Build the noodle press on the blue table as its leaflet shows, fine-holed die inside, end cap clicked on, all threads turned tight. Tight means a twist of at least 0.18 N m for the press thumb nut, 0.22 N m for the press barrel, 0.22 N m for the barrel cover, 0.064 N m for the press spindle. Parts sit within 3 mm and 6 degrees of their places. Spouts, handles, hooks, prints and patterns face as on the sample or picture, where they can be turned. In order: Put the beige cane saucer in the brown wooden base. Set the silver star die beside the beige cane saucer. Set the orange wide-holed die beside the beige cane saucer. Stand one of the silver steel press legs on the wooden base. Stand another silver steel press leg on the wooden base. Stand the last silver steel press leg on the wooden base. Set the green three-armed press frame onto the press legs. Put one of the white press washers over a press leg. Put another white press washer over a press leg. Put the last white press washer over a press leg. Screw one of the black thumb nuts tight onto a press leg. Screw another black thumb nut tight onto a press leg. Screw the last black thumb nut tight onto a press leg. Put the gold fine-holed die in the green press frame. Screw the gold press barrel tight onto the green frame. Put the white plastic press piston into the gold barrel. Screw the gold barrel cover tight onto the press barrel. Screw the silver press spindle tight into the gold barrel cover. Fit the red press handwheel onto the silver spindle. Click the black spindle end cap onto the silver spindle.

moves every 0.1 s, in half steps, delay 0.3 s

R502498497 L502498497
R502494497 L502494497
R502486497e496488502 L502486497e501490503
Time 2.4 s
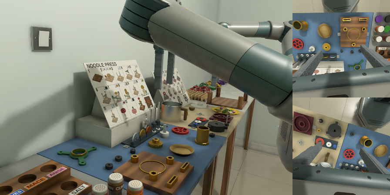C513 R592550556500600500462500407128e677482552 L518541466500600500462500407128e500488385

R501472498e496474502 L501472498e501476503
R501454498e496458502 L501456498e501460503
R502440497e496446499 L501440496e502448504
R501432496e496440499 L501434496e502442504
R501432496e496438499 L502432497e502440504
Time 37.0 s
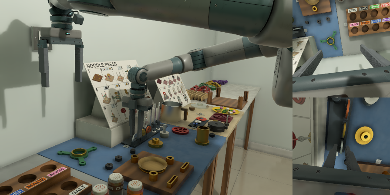C513 R494605501500600500586499450027e565520545 L433541448500600500450500413128e476477373

hold
hold
hold
hold
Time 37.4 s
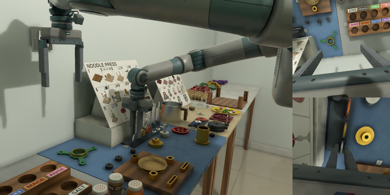C513 R494606501500600500587500450019e565520544 L433541448500600500450500413128e476477373

hold
R502486501
R503470499
R507448493
R517432482
R538434455
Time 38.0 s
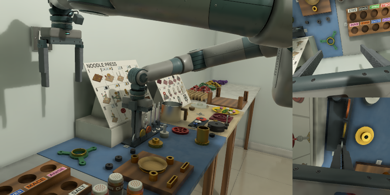C513 R494606501500600500587500450004e565520544 L433541448500600500450500413128e476477373

R559448427
R578464403e495496497
R588474388e491500492
R594480383
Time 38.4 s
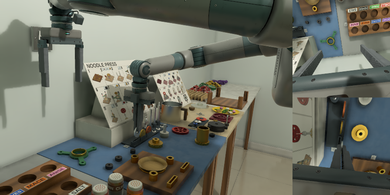C513 R495598499500600500587500450004e566516546 L433541448500600500450500413128e476477373

R597486379
R597492379
R598498381
R597504379
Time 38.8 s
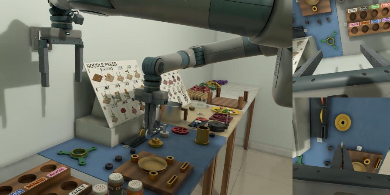C513 R508593484499600500587501450004e565516546 L433541448500600500450500413128e476477373

R598508381
R595510381
R590510389
R575510408
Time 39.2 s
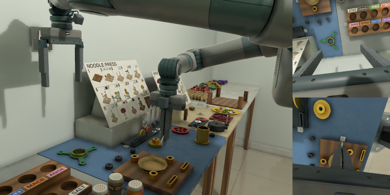C513 R524593463500600500587500450004e561520540 L433541448500600500450500413128e476477373

R555506433e478522454
R534504460
hold
hold
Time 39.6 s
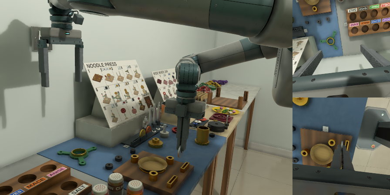C513 R537594446500600500587500450004e555526530 L433541447500600500450500413128e476477373

hold
hold
R503502499
R503508499
R502512501
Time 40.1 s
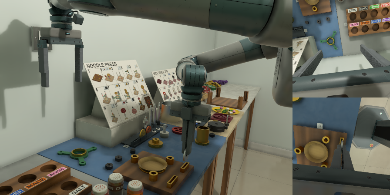C513 R540595443500600500587500450004e554528526 L433541448500600500450500413128e476477374

R502514501
R502514501
R503516499
R503516499
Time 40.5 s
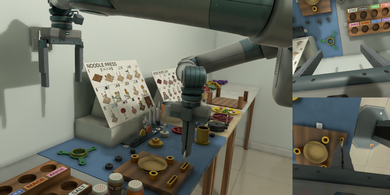C513 R540596443500600500587500450004e554528526 L433541447500600500450500413128e476477373

R503514499
hold
hold
hold
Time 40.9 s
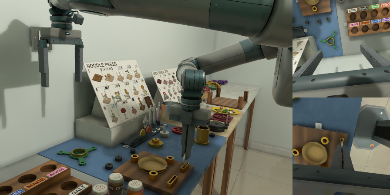C513 R540599443500600500587500450004e555530526 L433541447500600500450500413128e476477373

hold
R503502502
R502504501
R502510501
R503514499
R503514499
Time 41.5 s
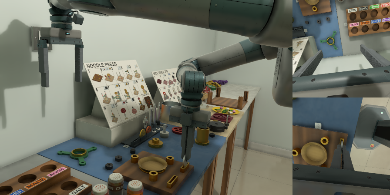C513 R539600443500600500587500450004e555531526 L433541447500600500450500413128e476477373

R503512499
hold
hold
hold
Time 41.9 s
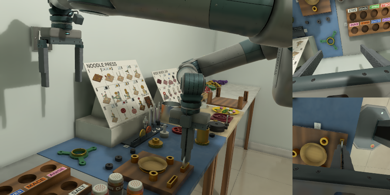C513 R540602443500600500587500450004e555532526 L433541447500600500450500413128e476477373

hold
R503498502499500502520
hold
hold
hold
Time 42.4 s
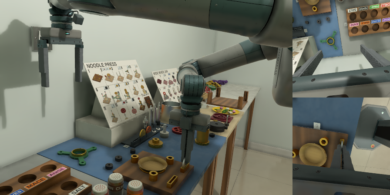C513 R539603443500600500587500450004e556532525 L433541447500600500450500413128e476477373

hold
hold
R503486499
R503472499
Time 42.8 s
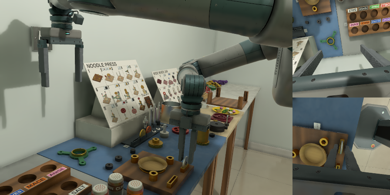C513 R540603443500600500587500450024e556533526 L433541447500600500450500413128e476477373

R503444499
R501424506500500500503
R489428534
R477448566
R465474602
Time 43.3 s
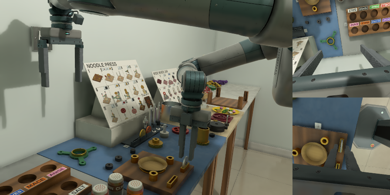C513 R540598443500600500587500450024e555531526 L433541447500600500450500413128e476477373

R460492623
R455502634
R454506635
R453506637
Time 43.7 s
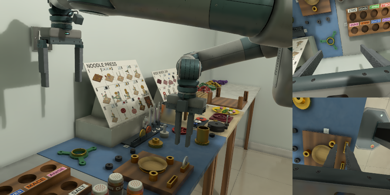C513 R536591453500600500587500450027e557524533 L433541447500600500450500413128e476477373

R453506637502500501500
R453506637
R453506637
R453508637e551474547
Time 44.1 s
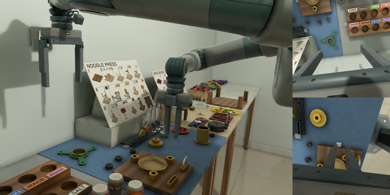C513 R528592473500600499587499450027e567519547 L433541448500600500450500413128e476477373

R451508636
R453508637
R452506634
R453506633
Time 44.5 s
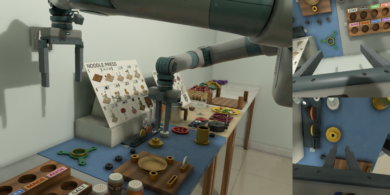C513 R521593494500600500587500450027e577516556 L433541448500600500450500413128e476477373

R457506623
R466504600
R475502572
R486500541
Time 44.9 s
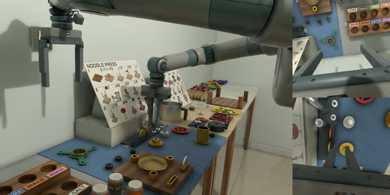C513 R513594515500600499587499450027e583513561 L433541448500600500450500413128e476477373

hold
hold
hold
hold
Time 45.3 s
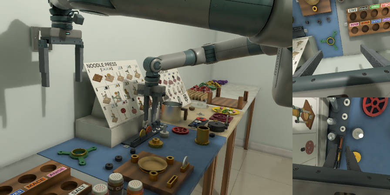C513 R509595527500600499587500450027e585512562 L433541448500600500450500413128e476477373

hold
hold
R502498497
R501498496
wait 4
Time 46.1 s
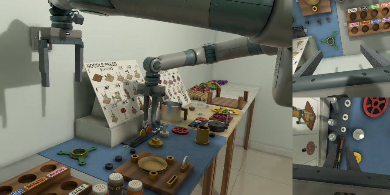C513 R509595527500600500587500450027e585512563 L433541448500600500450500413128e476477373

R503504499
R503510499
R503524499
R503536499
R503546499
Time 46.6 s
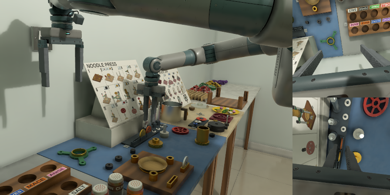C513 R509595527500600500587500450027e585512562 L433541448500600500450500413128e476477373

R501548498
R501540498
R501528498
R503516499
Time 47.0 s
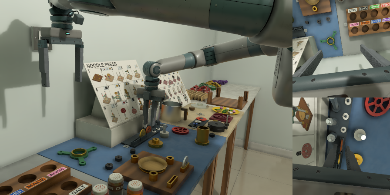C513 R509600527500600500587500450027e585515562 L433541448500600500450500413128e476477373

hold
hold
R501498498500500500473
R501498498e492494497
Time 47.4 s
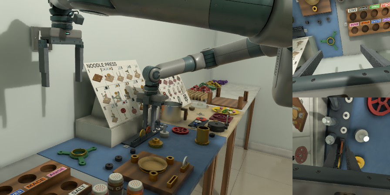C513 R509606527500600500587500450027e585518561 L433541448500600500450500413128e476477373

hold
hold
hold
hold
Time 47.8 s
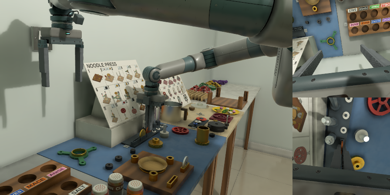C513 R509606527500600500587500450004e585518561 L433541448500600500450500413128e476477373

R501486498
R502470497
R504448491
R506432477
R511436445
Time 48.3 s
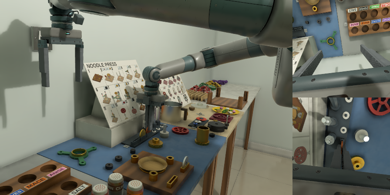C513 R509606527500600500587500450004e584517561 L433541448500600500450500413128e476477373

R516450409
R520468378
R522478360
R525484353e440506457
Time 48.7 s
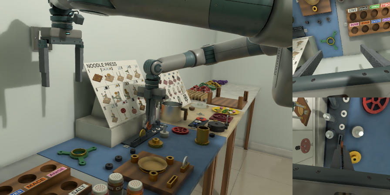C513 R509597522500600500587500450004e584513562 L433540448500600500450500413128e476477373

R527486349e436512449
R527486349e432510444
R526488348
R526490348
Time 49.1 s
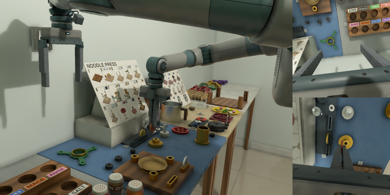C513 R513593502500600500587500450004e578514557 L433541448500600500450500413128e476477373

R526494348
R526498348
R526502348
R526504348
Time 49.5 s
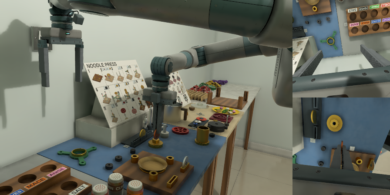C513 R516592478500600500587500450004e567516548 L433541448500600500450500413128e476477373

R527506349
R527508349
R526508351
R527508354
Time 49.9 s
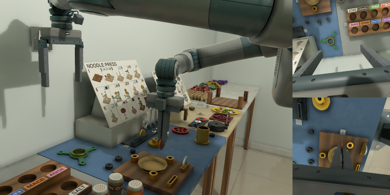C513 R520592455500600500587500450004e556520534 L433541448500600500450500413128e476477373

R524506362
R522504386
R516502416e476508428
R511500452
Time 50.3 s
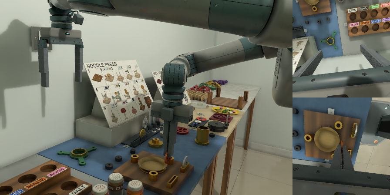C513 R523594432500600500587500450004e547525516 L433541447500600500450500413128e476477373

hold
hold
hold
R503498499
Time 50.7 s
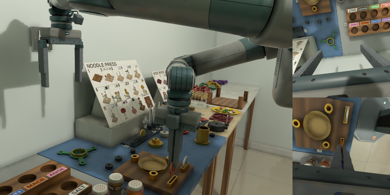C513 R526595419500600500587500450004e542527502 L433541447500600500450500413128e476478374

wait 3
R503498502
hold
hold
R503498502
hold
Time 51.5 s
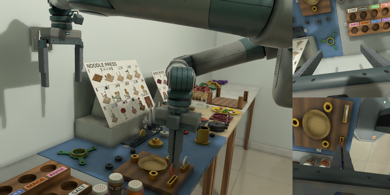C513 R526595419500600500587500450004e542527502 L433541447500600500450500413128e476478374

hold
R503490499
R501482498
R499474497
R499476497
R501486498
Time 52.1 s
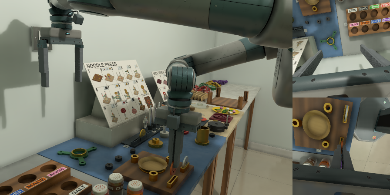C513 R526594419500600500587500450004e542527502 L433541447500600500450500413128e476478374

R503500499
R502508501
R502512501
hold
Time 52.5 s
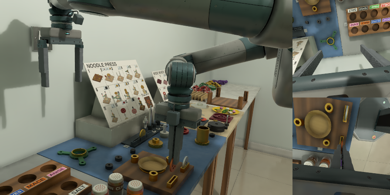C513 R525592418500600500587500450004e541525501 L433541447500600500450500413128e476478374

R504504501
hold
hold
hold
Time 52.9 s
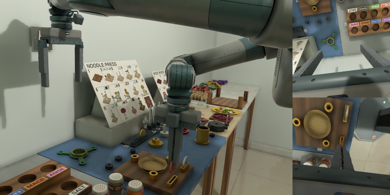C513 R525593418500600500587500450004e541526501 L433541447500600500450500413128e476478374

R502498501
hold
R502502501
R502504501
R503510499
R503514499
R503514499
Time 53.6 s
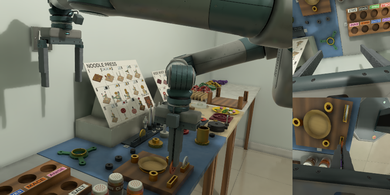C513 R525594418500600500587500450004e542526501 L433541447500600500450500413128e476478374

R502510501
hold
R503502502
hold
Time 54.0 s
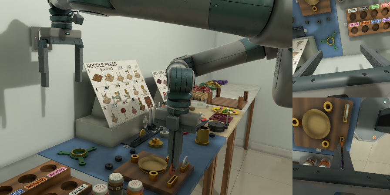C513 R525596418500600500587500450004e542528501 L433541447500600500450500413128e476478374

hold
hold
R503498499500500500520
hold
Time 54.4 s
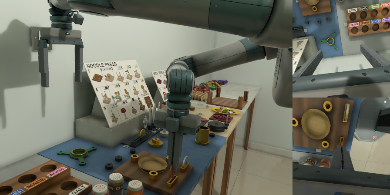C513 R525597418500600500587500450004e542528501 L433541447500600500450500413128e476478374

hold
hold
hold
hold
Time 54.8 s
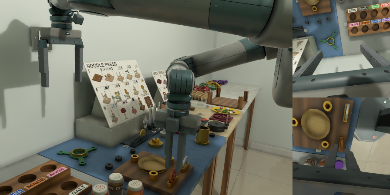C513 R525597418500600500587500450024e542528501 L433541447500600500450500413128e476478374

R503478507500502500500
R500462517500506500506
R496454553500518500500
R491460591500532500500
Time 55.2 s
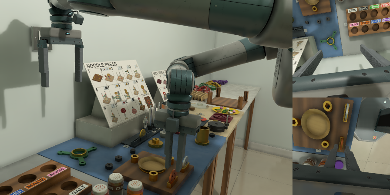C513 R525597418500600500587500450024e542528501 L433541447500600500450500413128e476478374

R488470625500542500500
R488476642500548500500
R486478648500550500500
R486478648500552500500
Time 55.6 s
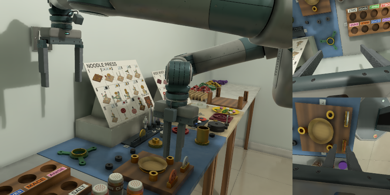C513 R525591424500600500583500444030e543525507 L433541447500600500450500413128e476478374

R485478650500552500500
R487478651502552501500
R487478651502552501500e572474600
R487480651503552499500e575470597
